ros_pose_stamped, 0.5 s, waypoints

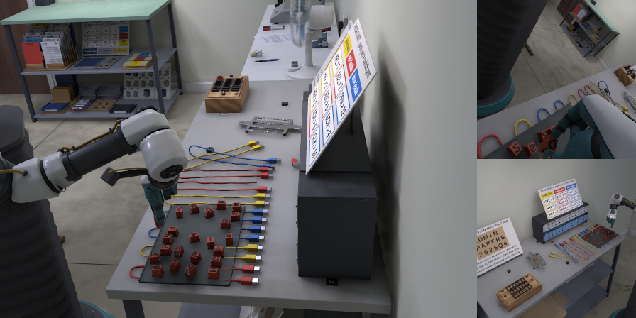R 399 -454 965, 0 0 -100, 0 100 0, 7, tips 15 31 124, 15 61 125, 6 45 62, -10 42 56, -22 42 51. Base. Camera 270 -1342 1570, 30 82 -48, 92 -38 -7
pose: {position: {x: 0.3995, y: -0.4541, z: 0.9647}, orientation: {x: -0.002, y: -1.000, z: -0.002, w: 0.001}}
gripper: {position: 0.0072}
thumb: {thumb_x: 0.0150, thumb_y: 0.0311, thumb_z: 0.1243}
index: {index_x: 0.0154, index_y: 0.0612, index_z: 0.1252}
middle: {middle_x: 0.0061, middle_y: 0.0454, middle_z: 0.0625}
ring: {ring_x: -0.0099, ring_y: 0.0420, ring_z: 0.0560}
little: {little_x: -0.0218, little_y: 0.0418, little_z: 0.0506}
base: {forward: 0.0000, left: 0.0000, turn_left: 0.000}

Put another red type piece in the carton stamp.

pose: {position: {x: 0.3986, y: -0.4541, z: 0.9651}, orientation: {x: -0.002, y: -1.000, z: -0.002, w: 0.000}}
gripper: {position: 0.0000}
thumb: {thumb_x: 0.0152, thumb_y: 0.0393, thumb_z: 0.1223}
index: {index_x: 0.0165, index_y: 0.0532, index_z: 0.1230}
middle: {middle_x: 0.0060, middle_y: 0.0454, middle_z: 0.0624}
ring: {ring_x: -0.0104, ring_y: 0.0415, ring_z: 0.0568}
little: {little_x: -0.0215, little_y: 0.0419, little_z: 0.0504}
base: {forward: 0.0313, left: 0.0125, turn_left: 0.082}
